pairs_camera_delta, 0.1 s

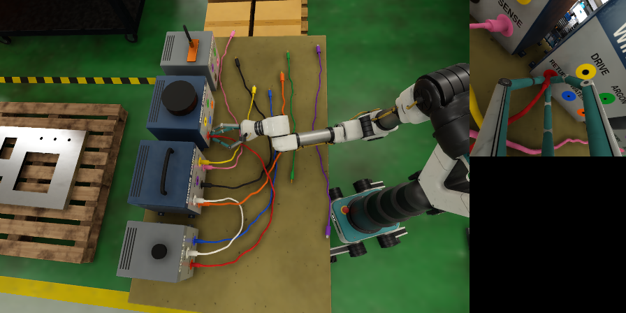R -88 -90 1149, -87 10 48, -9 -100 4, 10, tips 0 -13 198, 10 6 198, -8 5 198. Base. Camera 1089, -12 -32 -94

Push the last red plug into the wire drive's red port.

position x=-6 y=-1 z=+0 rotation rx=+0.0 ry=+0.1 rz=-0.1 grip=-10 thumb thumb_x=+0 thumb_y=+14 thumb_z=-5 index index_x=-16 index_y=-12 index_z=-7 middle middle_x=+15 middle_y=-9 middle_z=-6 | base forward=+0 left=+0 turn_left=+0.0
